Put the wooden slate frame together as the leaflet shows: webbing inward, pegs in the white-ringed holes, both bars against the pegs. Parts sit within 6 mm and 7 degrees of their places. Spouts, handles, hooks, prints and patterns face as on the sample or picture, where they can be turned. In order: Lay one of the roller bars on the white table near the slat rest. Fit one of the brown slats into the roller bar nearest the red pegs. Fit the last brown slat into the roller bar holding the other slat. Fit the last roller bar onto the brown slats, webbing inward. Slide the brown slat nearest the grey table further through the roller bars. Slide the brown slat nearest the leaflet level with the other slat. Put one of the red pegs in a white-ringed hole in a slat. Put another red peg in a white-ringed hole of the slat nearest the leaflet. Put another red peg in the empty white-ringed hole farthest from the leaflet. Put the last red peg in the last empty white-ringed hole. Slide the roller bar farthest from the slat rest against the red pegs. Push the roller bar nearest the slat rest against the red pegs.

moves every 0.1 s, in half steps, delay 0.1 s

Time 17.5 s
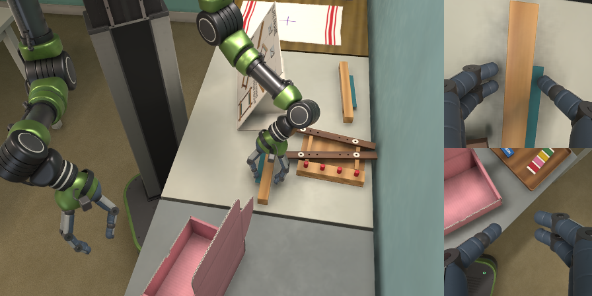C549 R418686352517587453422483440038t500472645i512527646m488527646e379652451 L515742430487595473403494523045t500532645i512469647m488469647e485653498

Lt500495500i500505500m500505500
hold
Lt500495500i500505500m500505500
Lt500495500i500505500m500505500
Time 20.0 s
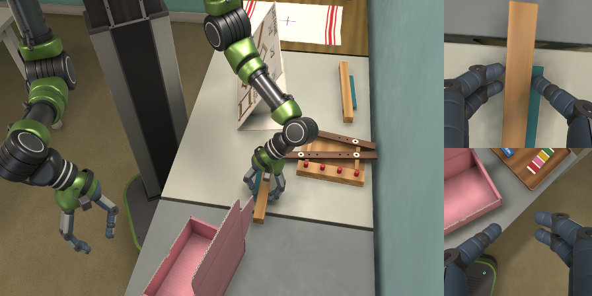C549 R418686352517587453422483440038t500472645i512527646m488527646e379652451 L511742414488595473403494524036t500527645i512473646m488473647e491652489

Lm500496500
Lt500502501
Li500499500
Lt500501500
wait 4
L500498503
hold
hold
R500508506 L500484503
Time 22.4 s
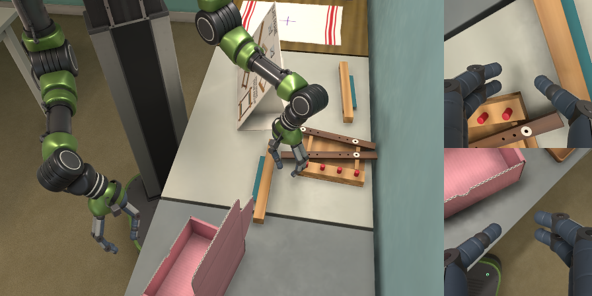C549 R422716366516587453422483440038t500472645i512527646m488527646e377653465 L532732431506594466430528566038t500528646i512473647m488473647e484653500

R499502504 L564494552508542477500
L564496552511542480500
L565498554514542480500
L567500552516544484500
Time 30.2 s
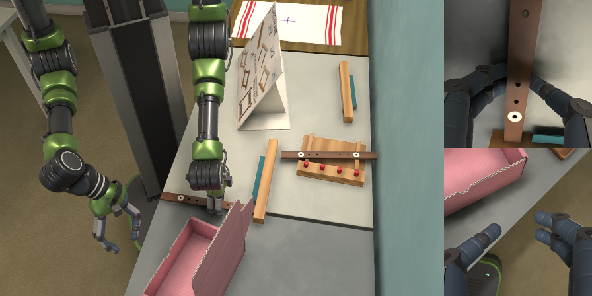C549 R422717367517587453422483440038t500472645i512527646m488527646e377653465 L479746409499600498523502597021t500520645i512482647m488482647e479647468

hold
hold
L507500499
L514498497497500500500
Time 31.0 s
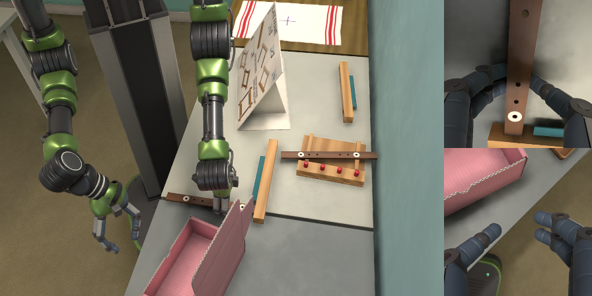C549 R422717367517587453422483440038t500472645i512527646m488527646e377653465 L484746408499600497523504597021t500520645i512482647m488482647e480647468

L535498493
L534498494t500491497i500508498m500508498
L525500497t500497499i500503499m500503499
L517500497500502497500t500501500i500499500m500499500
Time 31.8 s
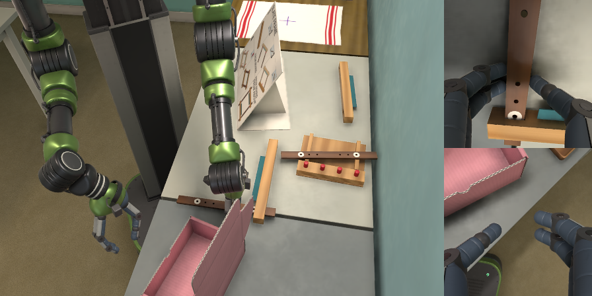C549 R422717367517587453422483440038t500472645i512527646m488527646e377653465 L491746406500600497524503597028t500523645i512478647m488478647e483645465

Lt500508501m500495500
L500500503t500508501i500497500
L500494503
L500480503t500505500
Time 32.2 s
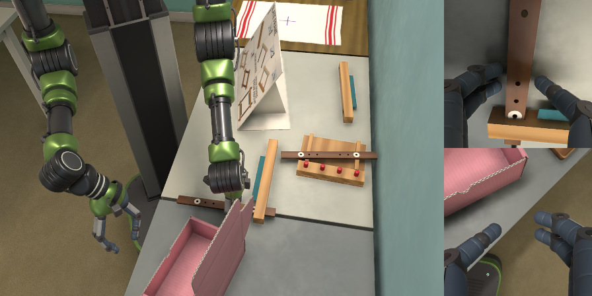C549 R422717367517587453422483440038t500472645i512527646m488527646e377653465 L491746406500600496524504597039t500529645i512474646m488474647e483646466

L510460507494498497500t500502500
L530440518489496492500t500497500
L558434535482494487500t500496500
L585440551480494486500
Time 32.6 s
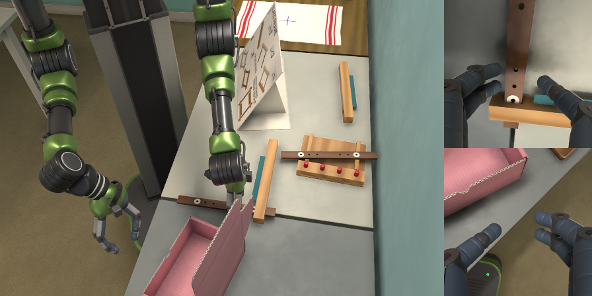C549 R422717367517587453422483440038t500472645i512527646m488527646e377653465 L496737408504600491522508597040t500530646i512473647m488473647e483650477

L605452559479494487500t500498500
L616466562482492487500
L620476564484492490500
L620484564489492492500
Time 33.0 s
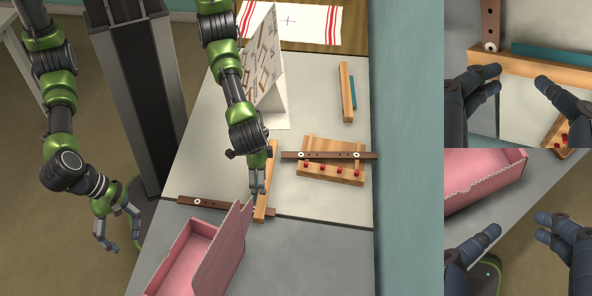C549 R422717367517587453422483440038t500472645i512527646m488527646e377653465 L512731417510598481520517597038t500528646i512473647m488473647e483653490

L622488565493492496500
L622492565497492497500
L623494563500492500500
L623498563504494501500
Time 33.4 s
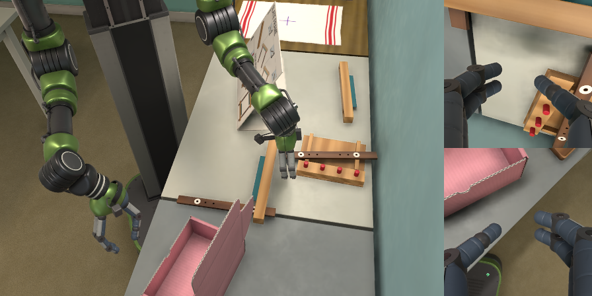C549 R422717367517587453422483440038t500472645i512527646m488527646e377653465 L536729429513597478515521597038t500528646i512473647m488473647e484653498

L623500563508494506500
L625504562514494508500
L623506561517492511500
L622510559521492513500
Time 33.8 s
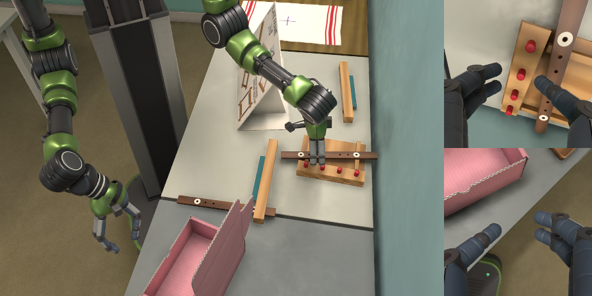C549 R422717367517587453422483440038t500472645i512527646m488527646e377653465 L554729438509598483511516598038t500528646i512473647m488473647e489653494

L608512554521494513500
L588512542518494513500
L561512530514496508500
L534508517508498506500
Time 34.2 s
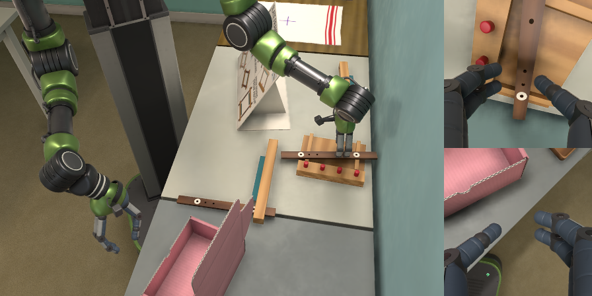C549 R423717367516587453422483440038t500472645i512527646m488527646e377653465 L573732447501600495506505600038t500528646i512473647m488473647e507647483

L514504511
L503500506503500500500
hold
hold
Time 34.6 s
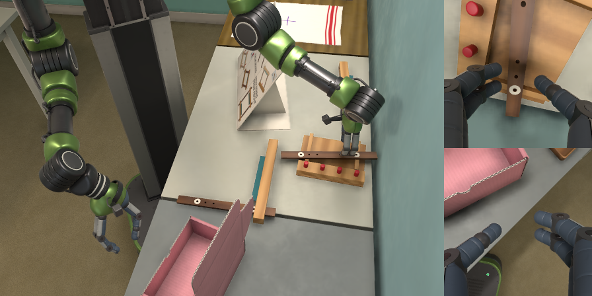C549 R422717367517587453422483440038t500472645i512527646m488527646e377653465 L575733449500600497506503600038t500528646i512473647m488473647e510646482

hold
L499508499
L499520499
L499532496
L499540496
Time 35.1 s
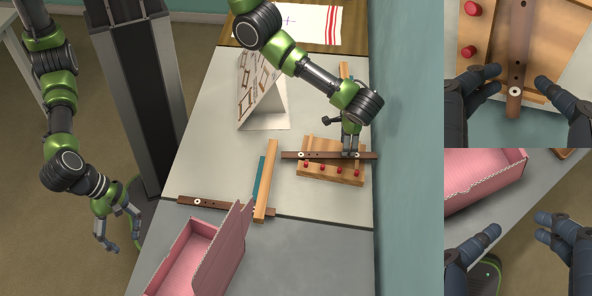C549 R422717367516587453422483440038t500472645i512527646m488527646e377653465 L575735448500600498506502600038t500528646i512473647m488473647e511645480

L499540499
L500534500t500495500i500505500m500505500
L499522501m500506500
L499512501t500495500i500505500m500506500
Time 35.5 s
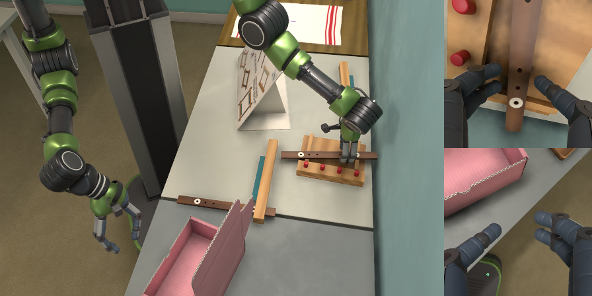C549 R423717367516587453422483440038t500472645i512527646m488527646e377653465 L576742448500600498506502600033t500526646i512475647m488476647e515643477

Lt500495500i500505500m500506500
Lt500495500i500505500m500506500
Lt500495500i500505500m500506500
Lt500499499i500501499m500502499
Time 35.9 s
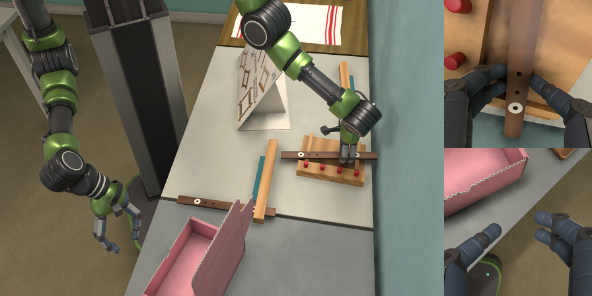C549 R422717367516587453422483440038t500472645i512527646m488527646e377653465 L576743448500600497506503600023t500521646i512481647m488481647e515643477

Lt500494498i500504499m500505498
L499498501t500489495i500507497m500509496
R504498510499492501500 L499484501t500485495i500510497m500511496
R510498524499486501500 L496468501
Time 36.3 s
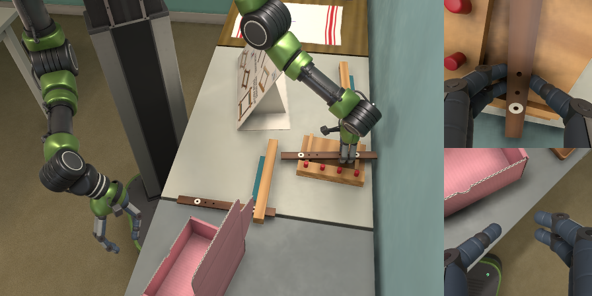C549 R423717367517587453422482439038t500472645i512527646m488527646e377653465 L576743448500600497506503600021t500520645i512481647m488482647e515643477

R518498538499476504500 L475452506496502493500t500487495
R524500549499468504500 L452440511490504487500i500510496m500511496
R524500552497464506500 L418442520486504483500
R523498551496466504500 L391448524482506482500
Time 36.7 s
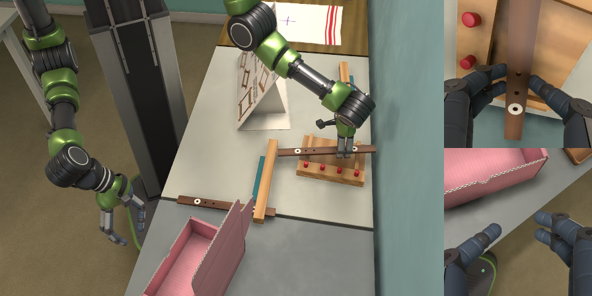C549 R427717374522587455434480428038t500472645i512527646m488527646e376653468 L569734449506600493508506599021t500519645i512481646m488482647e501650487

R517498540497474503500 L370462528483506483500
R510500527499484501500 L363474530484508484500
R507500513499492501500 L360484530489508489500
R503500506500496500500 L360490530493508493500
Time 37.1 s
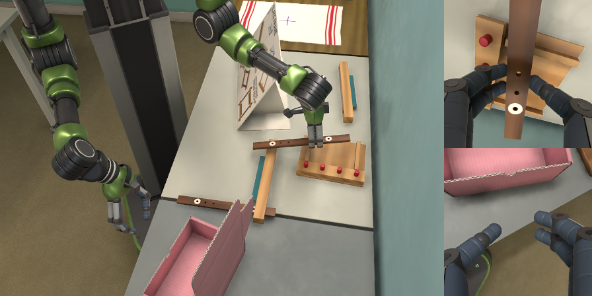C549 R429717380526586457443477421038t500472645i512527646m488527646e375653470 L550729453514598485512514598021t500519645i512481646m488482647e483653501

L363496530497506497500
L363500530500506500500
L364504528504506504500
L363508530507508507500
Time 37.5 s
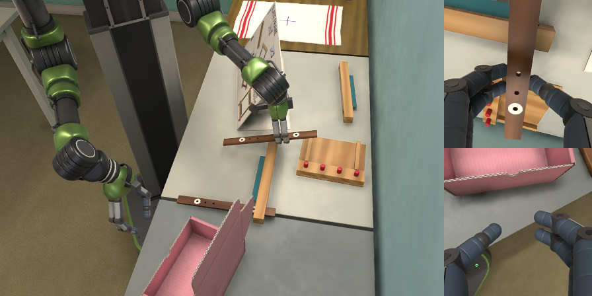C549 R430717380526587457444477420038t500472645i512527646m488527646e375653470 L523728458516597483517514598021t500519645i512481646m488482647e469651523

L366514530510508513500
L367520528514508517500
L373528526518508521500
L377540524521508524500
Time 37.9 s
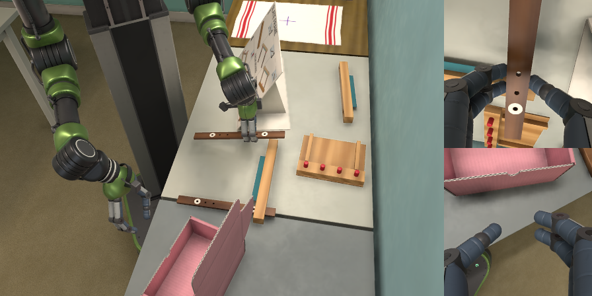C549 R430717380526586457444477420038t500472645i512527646m488527646e375653470 L500731463508599490521508598021t500519645i512481646m488482647e474649532

L407552517518506521500
L443562511513504516500
L483558503t500488496m500512496
L507546499
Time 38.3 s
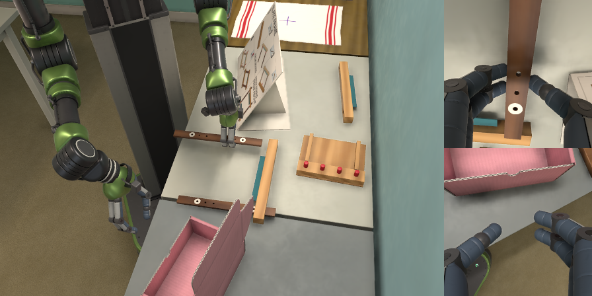C549 R430717380526587457444478420038t500472645i512527646m488527646e375653470 L488740465499600498523502597021t500519645i512481646m488482647e478650529

L517528497500500503500
L516514499
L510504499
hold
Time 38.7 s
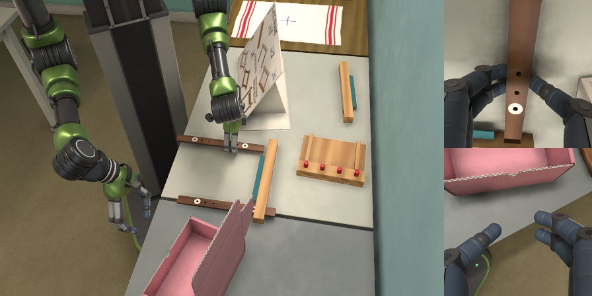C549 R430717380526587457444478420038t500472645i512527646m488527646e375653470 L491745465497600499523502597021t500519645i512481646m488482647e477651525

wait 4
R501498501
hold
hold
hold
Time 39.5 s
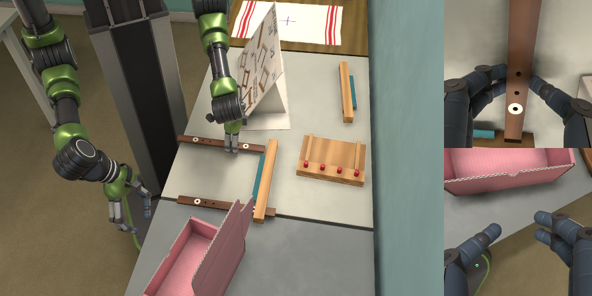C549 R430717380526587457444478420038t500472645i512527646m488527646e375653470 L491745465497600499523502597021t500519645i512481646m488482647e477651525

L504502501497500500500
L508502503494500497500
L511502503
L510500501
L508500500
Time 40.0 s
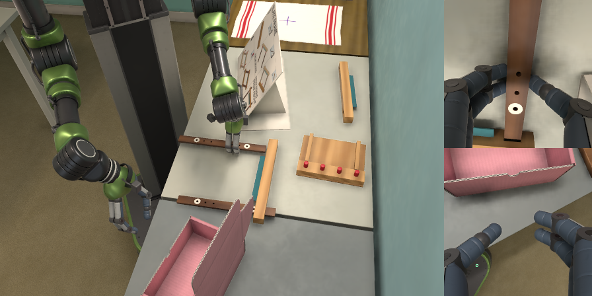C549 R430717380526587457444478420038t500472645i512527646m488527646e375653470 L492745465498600497523504597021t500519645i512481646m488482647e477651526

L508502500
L508504500
L508504500
L510500499
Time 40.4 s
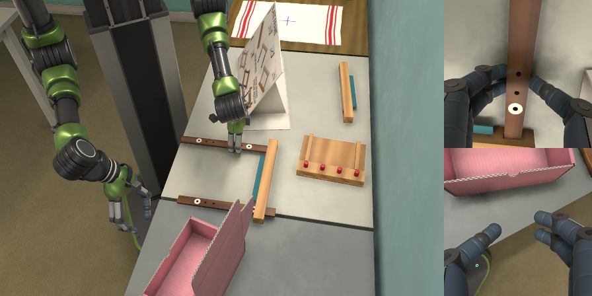C549 R430717380526587457444478420038t500472645i512527646m488527646e375653470 L494746465498600496523504597021t500519645i512481646m488482647e476651525

L511498497
hold
hold
L501500501
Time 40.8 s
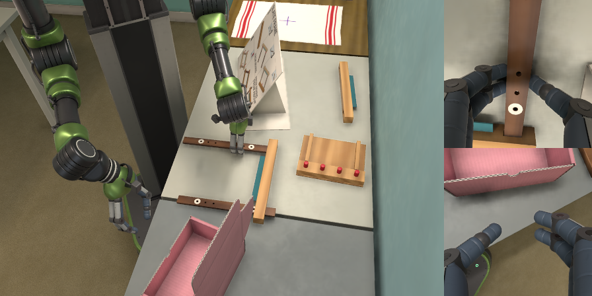C549 R430717380526587457444478420038t500472645i512527646m488527646e375653470 L496746464498600496523504597021t500519645i512481646m488482647e476651524

hold
hold
L506498500499502501500
L513496499
L521496496500502503500
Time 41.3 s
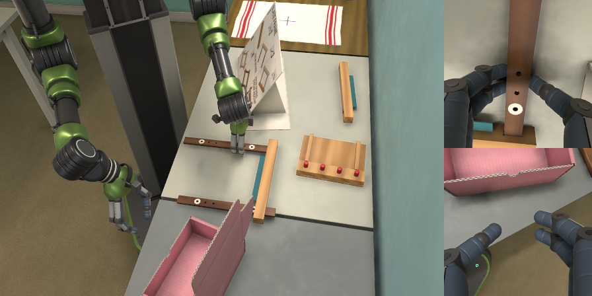C549 R430717380526587457444478420038t500472645i512527646m488527646e375653470 L496746464498600496523504597021t500519645i512481646m488482647e476651524

L528498494
L533498493
L535498493
L534498494
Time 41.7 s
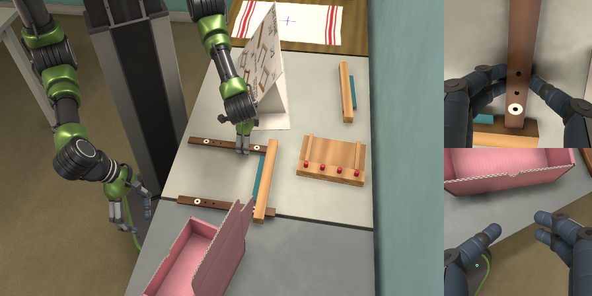C549 R430717380526587457444478420038t500472645i512527646m488527646e375653470 L500745463497600496524504597021t500519645i512481646m488482647e475651522

L533500496t500491498i500508498m500509497
L524500496499500499500t500497499i500503499m500503499
L516500499499500496500t500501500i500499500m500499500
L507500499t500502500i500498500m500498500
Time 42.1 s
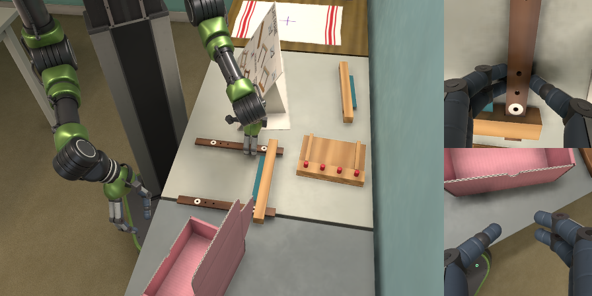C549 R430717380526587457444478420038t500472645i512527646m488527646e375653470 L506745461497600496524505597022t500520645i512481646m488481647e474652519

Lt500503500i500497500m500497500
Lt500504500i500496500m500496500
Lt500506500i500494500m500493500
Lt500504500
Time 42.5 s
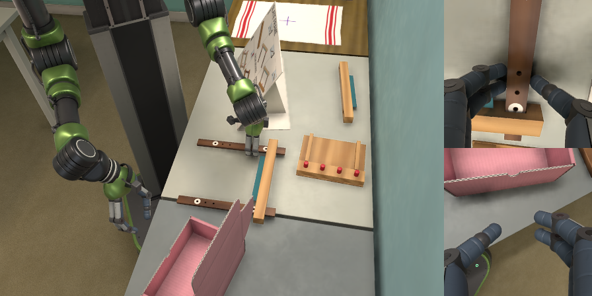C549 R430717380526587457444478420038t500472645i512527646m488527646e375653470 L507746461498600496524504597030t500524645i512477647m488477647e474652519

hold
L500494503t500501500
L500482503
L508464503499496504500t500505500i500496500m500496500
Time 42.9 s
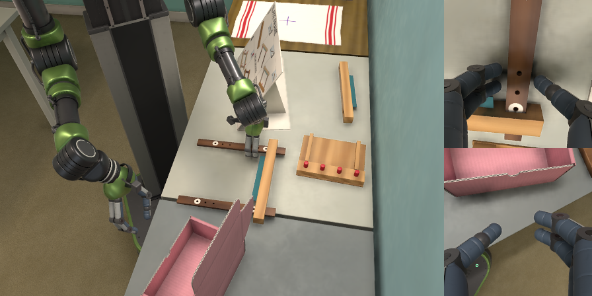C549 R430717380526587457444478420038t500472645i512527646m488527646e375653470 L507745461498600496524504597038t500528645i512473647m488473647e474652519

L533448504494490511500
L564442507494484520500t500503500
L598454515494476525500
L619472525497470528500i500499500
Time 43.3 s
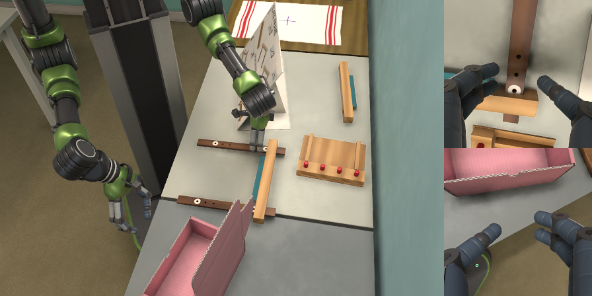C549 R430717380526586457444478420038t500472645i512527646m488527646e375653470 L514737462491599493518509598045t500532645i512470647m488469647e472652516

L626494541500468528500
L625508556500466528500
L613514576499466527500
L598512595496466524500
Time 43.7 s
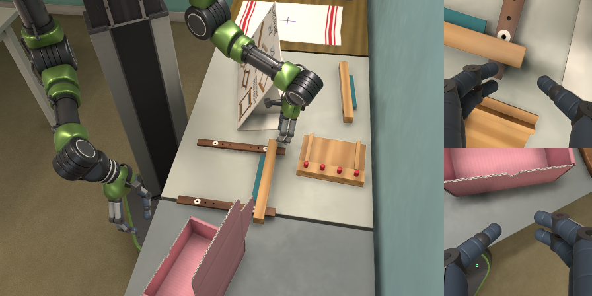C549 R430717380526587457444478420038t500472645i512527646m488527646e375653470 L535736468475596488497511599046t500532645i512469647m488469647e482653502

L577504613490468521500
L555498623486470520500
L537494624484472518500
L517494613486476517500
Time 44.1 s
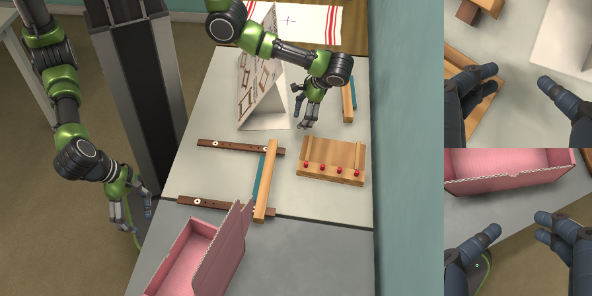C549 R430717380526587457444478420038t500472645i512527646m488527646e375653470 L547736484466591478478516596046t500532645i512469647m488469647e491653501

L499500586492484511500
L480508557496492507500
L468512535
L462512524
